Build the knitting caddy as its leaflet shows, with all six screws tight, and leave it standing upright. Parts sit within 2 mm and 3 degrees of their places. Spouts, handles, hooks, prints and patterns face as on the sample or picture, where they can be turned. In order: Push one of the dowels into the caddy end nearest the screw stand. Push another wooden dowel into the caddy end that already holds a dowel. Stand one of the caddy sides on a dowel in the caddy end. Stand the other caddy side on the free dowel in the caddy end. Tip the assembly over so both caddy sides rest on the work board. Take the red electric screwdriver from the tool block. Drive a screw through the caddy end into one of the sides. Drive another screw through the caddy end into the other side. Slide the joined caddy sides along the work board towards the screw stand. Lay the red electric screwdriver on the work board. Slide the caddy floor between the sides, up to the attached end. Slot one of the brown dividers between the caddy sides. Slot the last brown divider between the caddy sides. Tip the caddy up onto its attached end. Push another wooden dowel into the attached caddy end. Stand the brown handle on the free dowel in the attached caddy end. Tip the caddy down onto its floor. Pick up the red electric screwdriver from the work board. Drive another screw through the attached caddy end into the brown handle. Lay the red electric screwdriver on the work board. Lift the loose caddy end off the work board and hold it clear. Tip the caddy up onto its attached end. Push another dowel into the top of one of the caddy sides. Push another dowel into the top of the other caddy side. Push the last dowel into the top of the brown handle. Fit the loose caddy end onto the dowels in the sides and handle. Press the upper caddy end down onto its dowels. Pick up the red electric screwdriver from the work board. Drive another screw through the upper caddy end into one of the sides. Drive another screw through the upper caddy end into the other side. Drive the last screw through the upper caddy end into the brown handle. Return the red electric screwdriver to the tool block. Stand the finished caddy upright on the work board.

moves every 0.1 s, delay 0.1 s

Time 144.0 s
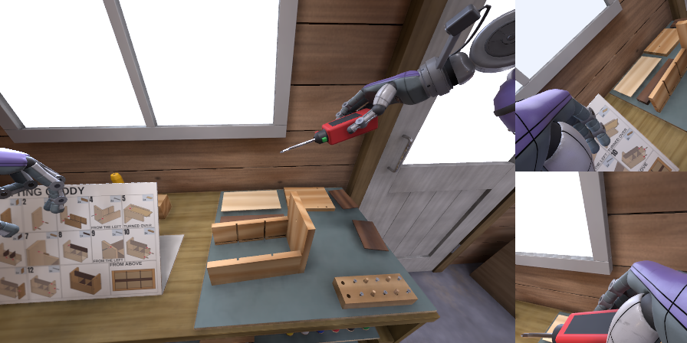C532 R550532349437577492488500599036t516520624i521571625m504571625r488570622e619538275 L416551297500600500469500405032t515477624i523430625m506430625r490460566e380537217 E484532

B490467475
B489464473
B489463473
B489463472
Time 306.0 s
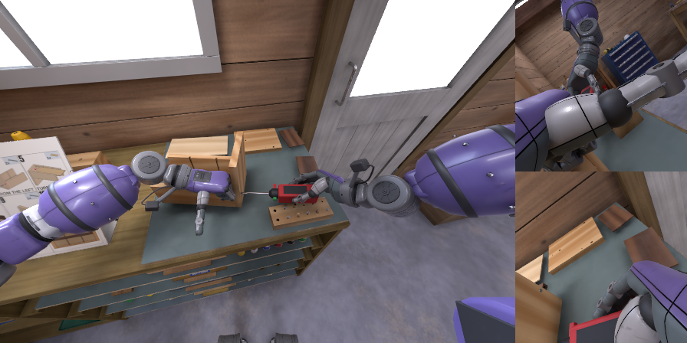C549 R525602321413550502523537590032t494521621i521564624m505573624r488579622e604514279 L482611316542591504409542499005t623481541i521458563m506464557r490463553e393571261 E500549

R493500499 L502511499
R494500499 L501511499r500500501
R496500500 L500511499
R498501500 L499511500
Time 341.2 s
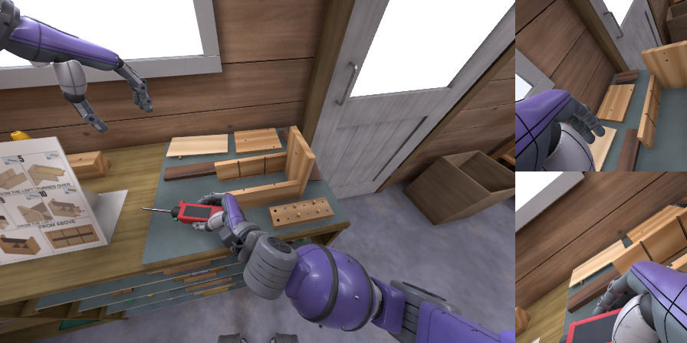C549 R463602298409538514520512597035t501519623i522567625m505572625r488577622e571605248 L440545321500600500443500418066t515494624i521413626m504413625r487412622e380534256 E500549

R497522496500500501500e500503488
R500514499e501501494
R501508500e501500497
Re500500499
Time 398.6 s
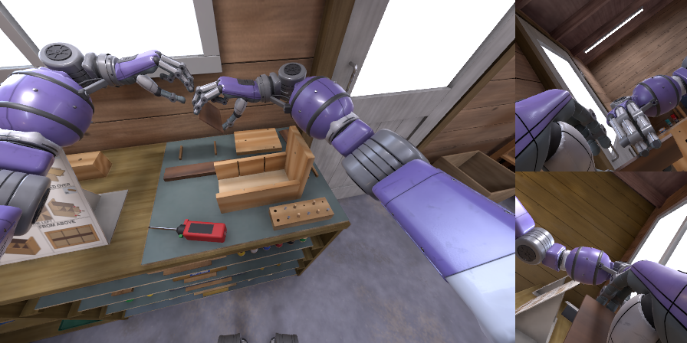C549 R470565351431571485431429485067t514506625i524588625m507589625r490542556e553557301 L455555360568571516431570484025t515473624i523433625m506433626r490460566e405559282 E500549

L518519503
L515516503
Rt502512500m499495500r500501500 L510510503500499500500
L505506501
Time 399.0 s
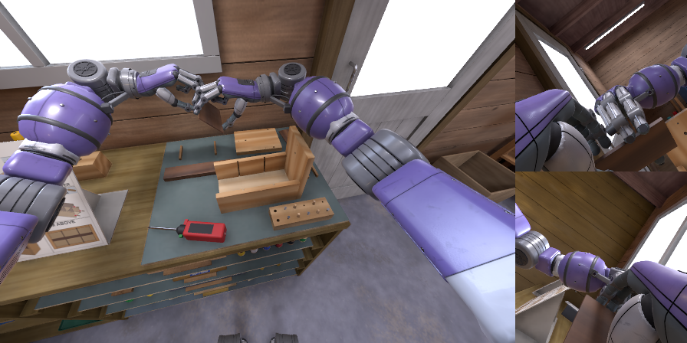C549 R470565351431571485431429485067t515506625i524588625m506588625r490542556e553557301 L461561362568571517431570483025t515473624i523433625m506433626r490460566e408563282 E500549

L502502500
hold
hold
Lt500496500i500502500m500503500
Rt500512500 Lt500494500i500505500m500505500
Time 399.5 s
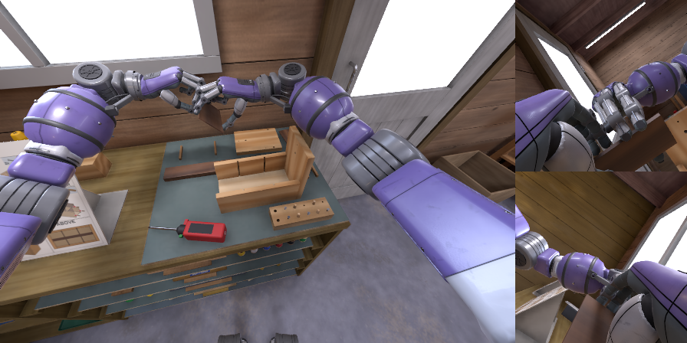C549 R470565351431571485431429485067t516506625i524588625m506588625r490543556e553557301 L462561362568571517431570483025t515473624i523433625m506433626r490460566e408563282 E500549

Lt500494500m500506500
Lt500495500i500505500m500506500
Lt500496500i500505500m500506500
Lt500496500i500505500m500506500
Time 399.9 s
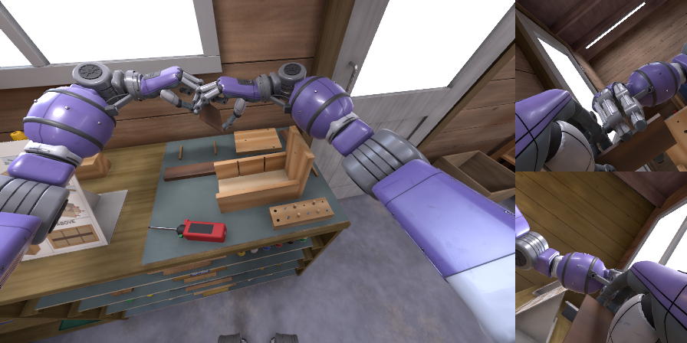C549 R470565351431571485431429485067t515506625i524588625m506588625r490543556e553557301 L462561362568571517431570483011t515466625i523440625m506440626r490460566e408563282 E500549

Rt499512499 Lt500495500i500505500m500506500
Lt500495500i500505500m500506500
Lt500495500i500505500m500506500
Lt500500499i500505500m500501500
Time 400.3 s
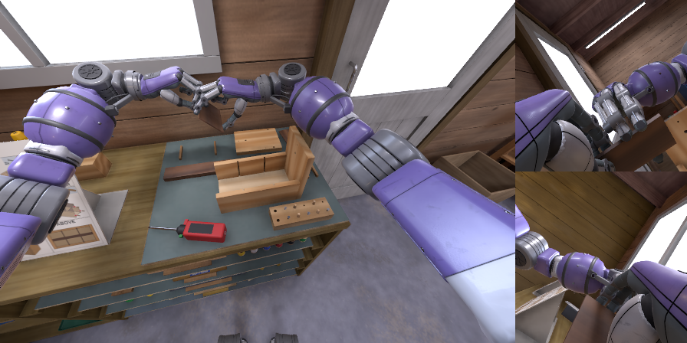C549 R470565351431571485431429485067t515505624i524588625m506588625r490543556e553557301 L462561362568571517431570483002t515462625i524445626m506446626r490460566e408563282 E500549

Lt500495498i500501499m500503498
Lt501490496i499502498m500504497r500500498
Lt501488496r500500497
Lt501490497i499503499
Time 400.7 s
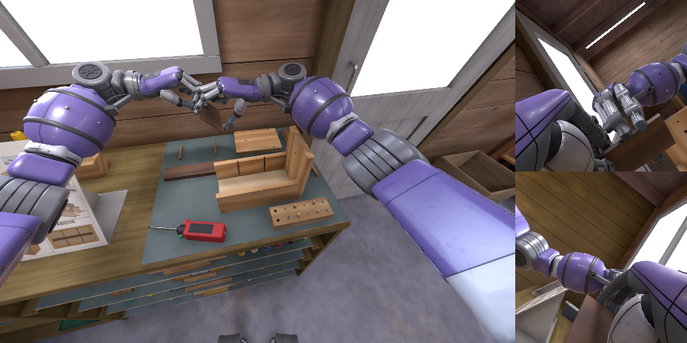C549 R470565351431571485431429485067t514506624i524588625m506588625r490543556e553557301 L462561362568571517431570483000t515462624i523446625m507447626r490459564e408563282 E500549

Lm499505498r500500497
Lr500500497
hold
Lr500500497
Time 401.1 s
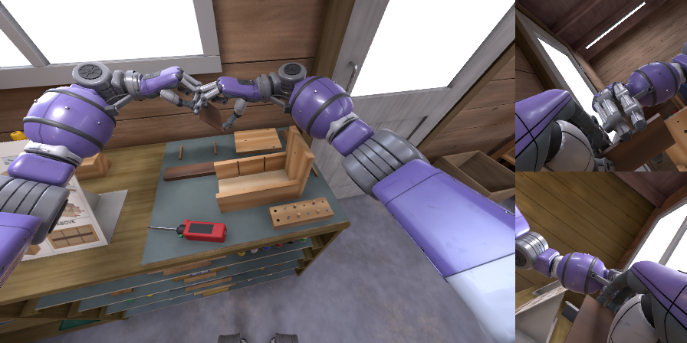C549 R470565351431571485431429485067t514506624i524588625m506588625r490543556e553557301 L462561362568571517431570483000t515461624i523446625m506447626r490459561e408563282 E500549

hold
hold
Lr500499498
hold
hold
Lr500499498
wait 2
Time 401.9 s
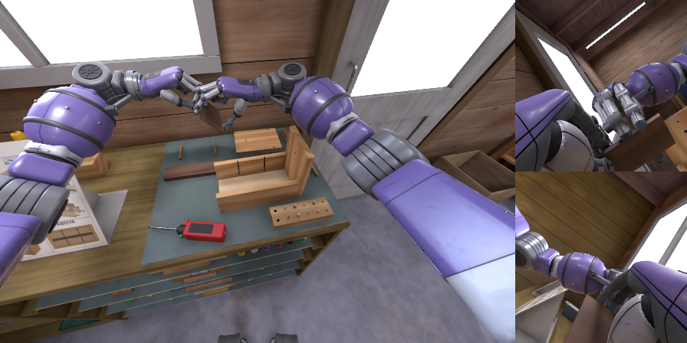C549 R470565351431571485431429485067t514506624i524588625m506588625r490543556e553557301 L462561362568571517431570483000t515462624i523446625m506447626r490458556e408563282 E500549

Rt500506500i500497500m500498500
Rt499500500i500499500m500499500
Rt500499500i500501500m500501500
Rt500499500i500502500m500502500
Rt500498500i500503500m500503500
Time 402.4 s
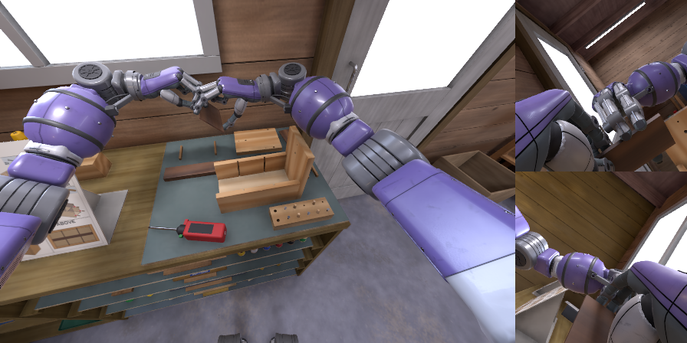C549 R470565351431571485431429485071t514504624i524589625m506589625r490543556e553557301 L462561362568571517431570483000t515462624i523446625m506447626r490458556e408563282 E500549

Rt500498500i500503500m500503500
Rt501492500i500508500m500508500r500498504
Rt501490500i500509500m500510500r500499505
Rt501492500i500508500m500507500r500499505
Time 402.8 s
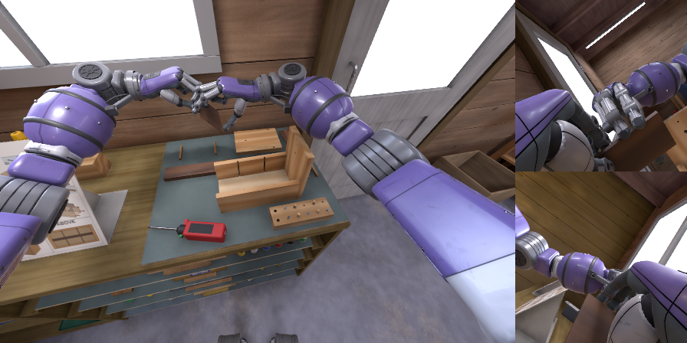C549 R470565351431571485431429485085t514496624i524597625m506597626r490542559e553557301 L462561362568571517431570483000t515461624i523446625m506447626r490458556e408563282 E500549

Rr500499505
Rr500499505
Rr500499504
hold
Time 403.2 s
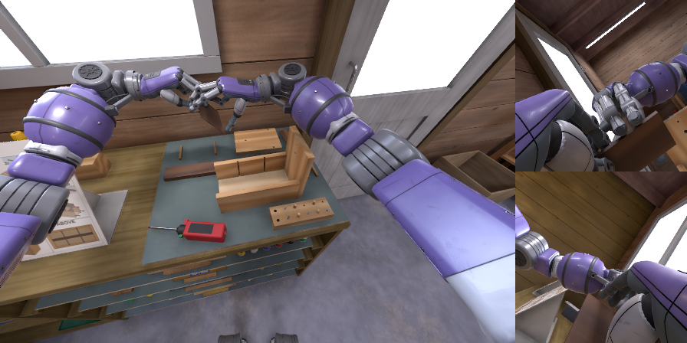C549 R470565351431571485431429485093t515493624i524601625m506600626r490541565e553557301 L462561362568571517431570483000t515461624i523446625m506447626r490458556e408563282 E500549

hold
R502498500
R505495501
R508492502
R509490502
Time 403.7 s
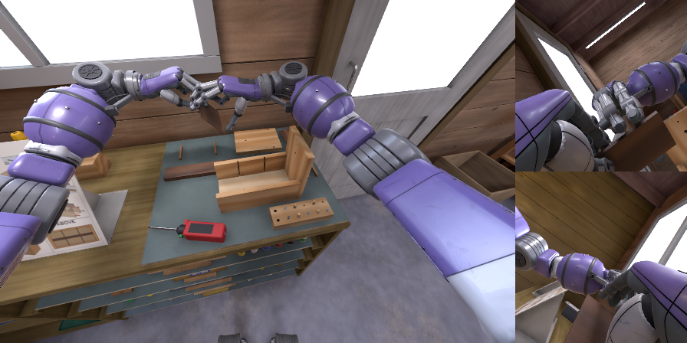C549 R472564351431571485431429485093t515493624i524601625m506600626r490541566e554556301 L462561362568571517431570483000t515461624i523446625m506447626r490458556e408563282 E500549

R507492501
R504496501
hold
hold
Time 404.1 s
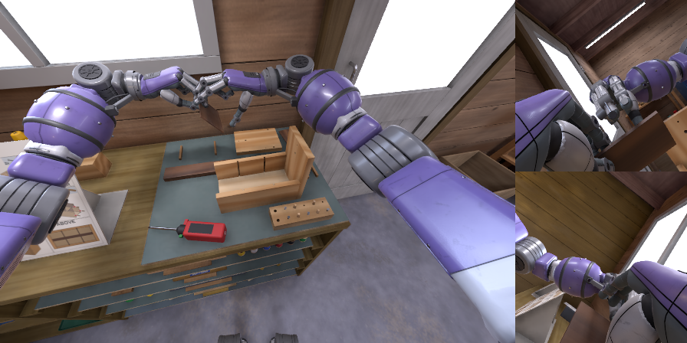C549 R474561352431571485431429485093t515493624i524601625m506600626r490541566e555555301 L462561362568571517431570483000t515461624i523446625m506447626r490458556e408563282 E500549

hold
R505496500
R512492499499502499500 L501500500
R523488497498505496500 L505501498499500502500
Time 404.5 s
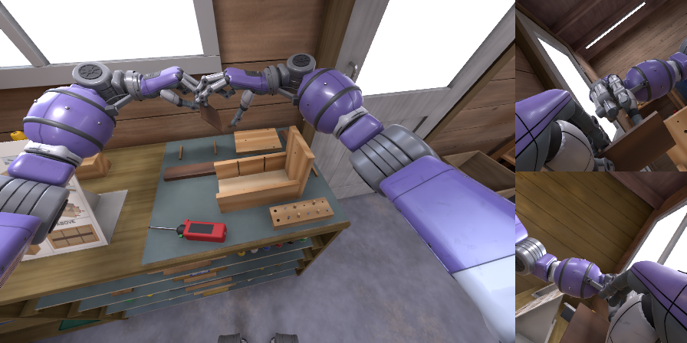C549 R476559352431571486430430486093t515493624i524601625m506600626r490541566e557555301 L462561362568571517431570483000t515461624i523446625m506447626r490458556e408563282 E500549

R531487494498508494500e544499492 L511503496499501505500
R536489489497511492500e553498487 L520505493498501509500t500492497r500499500e497494501
R538492485496514491500e556497481 L528507491496501513500
R539493484496515490500 L534508489495501515500
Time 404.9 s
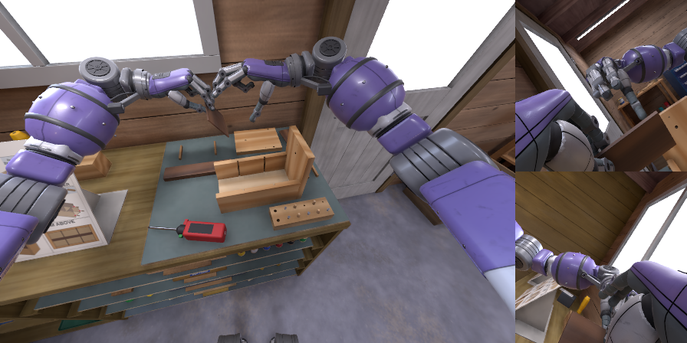C549 R491555348438578493421438501093t515493624i524601625m506600626r490541566e578554296 L470564359559580514422560481000t515461624i523446625m506447626r490457556e407561283 E500549

R538494484496514490500 L536510488495501515500
R538493484495514490500 L538510488495501516500
R538493484495515490500 L538510488495501517500
R538493484496515490500 L537510488495501516500
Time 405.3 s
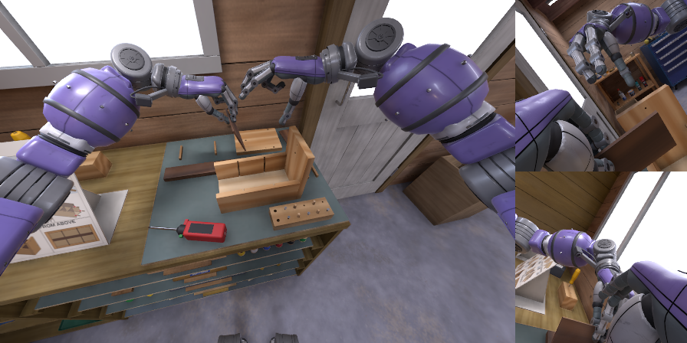C549 R508553342450587500416451523093t515493624i524601625m506600626r490541566e597549286 L485569354538592506410539479000t515461624i523446625m506447626r490457556e411557288 E500549

R538493484496514490500e534478473 L538510487495502516500
R537494485495514490500 L537509488496502516500
R537494486495515490500 L537510488496501516500
R538494486496514489500 L534513489496501515500
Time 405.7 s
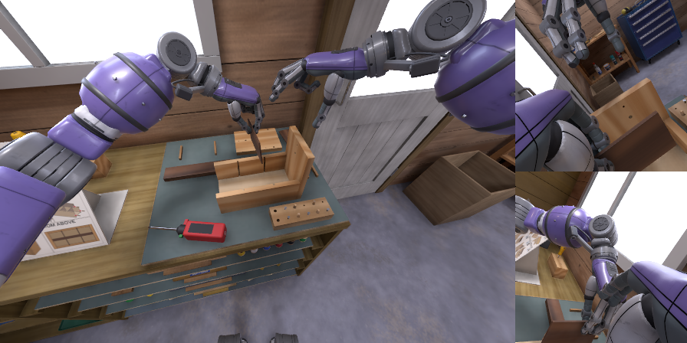C549 R525550335464593505417466544093t515493624i524601625m506600626r490541566e611540274 L500574348515599499403514479000t515461624i523446625m506447626r490457556e422552295 E500549

R537493485496514489500 L528515491496501512500
R537493485496515490500 L519517494497501508500e517496507
R537494485495515490500 L510518496499500505500
R537494486495514489500 L504514498500500502500
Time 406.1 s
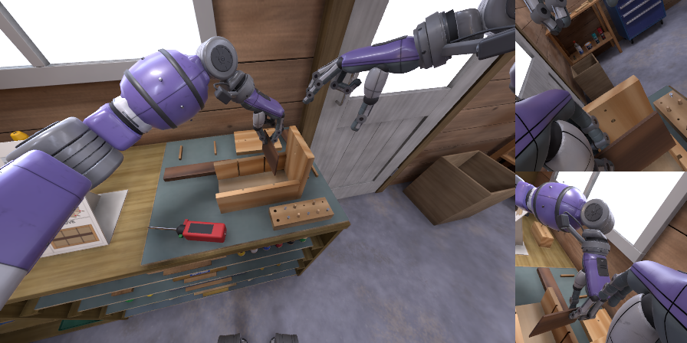C549 R542548329480598505425482563093t515493624i524601625m506600626r490541566e618534264 L508581345501600495402500479000t515461624i523446625m506447626r490457556e429550299 E500549

R537494486496514489500 L502510500
R536494487496514490500 L500506501
R533495488496513491500
R525496491497510493500
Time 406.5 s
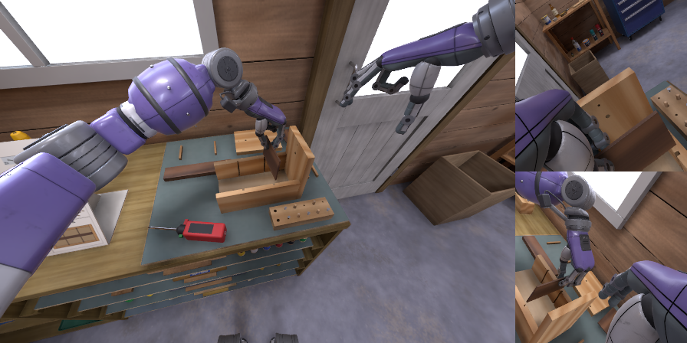C549 R558545323495600502438496578093t515493624i524601625m506600626r490541566e622530256 L509584345501600495402500479000t515461624i523446625m506447626r490457556e430552299 E500549

R516497494498506495500
R508499497499503497500
hold
hold
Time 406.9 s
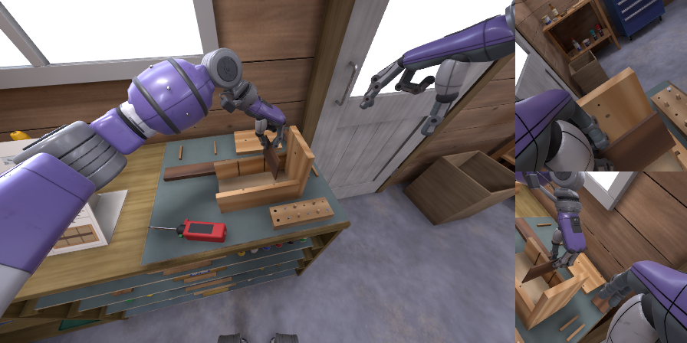C549 R562545322500600500443500582093t515493624i524601625m506600626r490541566e622530254 L509583345501600495402500480000t515461624i523446625m506447626r490457556e430552299 E500549

hold
L499503499500501497500
L498506499500503495500
L497507499500504494500
L497506500501503494500
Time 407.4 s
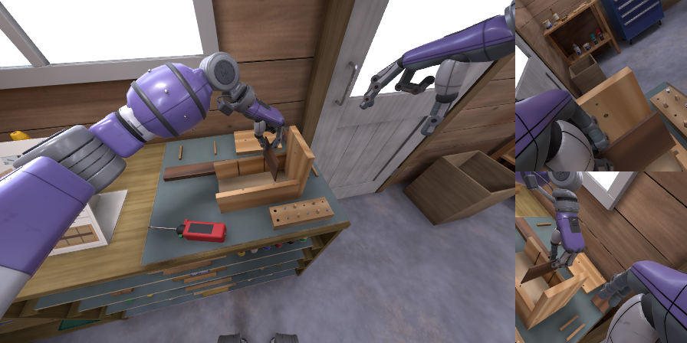C549 R562545322500600500442500582093t515493624i524601625m506600626r490541566e622530254 L508585345506600495402505482000t515461624i523446625m506447626r490457556e428554297 E500549

L498505500500502496500
hold
L500500500500500500500
hold
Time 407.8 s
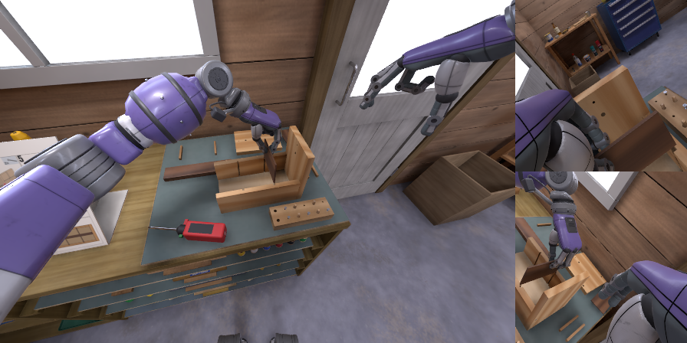C549 R562545322500600500442500582093t515493624i524601625m506600626r490541566e622530254 L508587345510599495402509485000t515461624i523446625m506447626r490457556e427556296 E500549

hold
hold
L501501500
L501502500
L500503500
